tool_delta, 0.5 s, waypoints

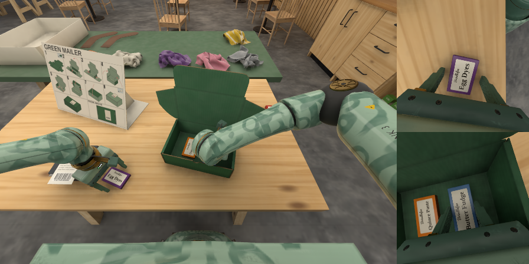R 54 502 277, 12 89 43, 97 -1 -24, 49. L -302 511 177, 13 99 -4, -38 1 -93, 82. Base. Head 0 53. Camera 527, 0 80 60, 100 0 0

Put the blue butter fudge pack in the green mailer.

R498500503500500500512 L500500500500500500460 B500500500 E499500
